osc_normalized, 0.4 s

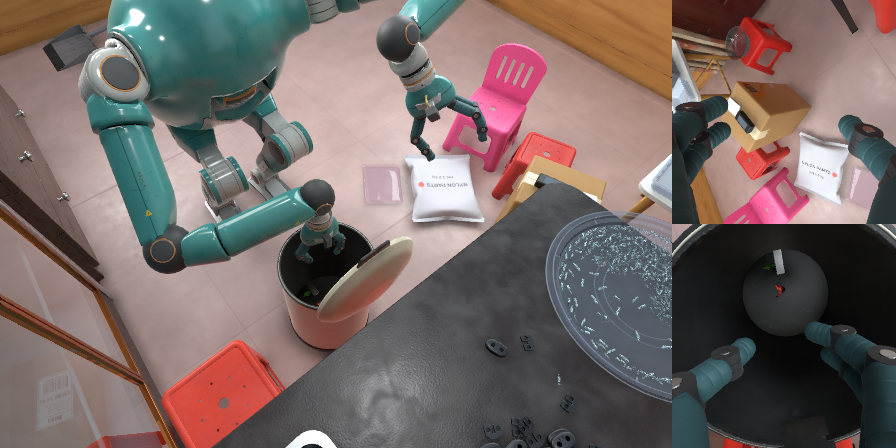R 505 -31 359, -1 1 -100, 13 99 0, 46, tips 0 -32 146, 12 24 147, -12 38 150. L 606 236 654, 54 29 -79, -48 -67 -57, 88, tips 0 53 146, 12 -52 147, -12 -52 147. Camera 913 -301 1242, -43 33 -84, 62 79 0

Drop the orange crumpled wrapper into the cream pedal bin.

[-0.002, -0.002, 0.054, 0.000, 0.000, 0.000, -0.11, 0.000, -0.101, 0.000, 0.000, 0.138, 0.001, 0.000, 0.032, -0.019, 0.000, 0.000, 0.000, 0.000, 0.000, 0.000, -0.40, 0.000, 0.000, 0.000, 0.000, 0.000, 0.000, 0.000, 0.000, 0.000]
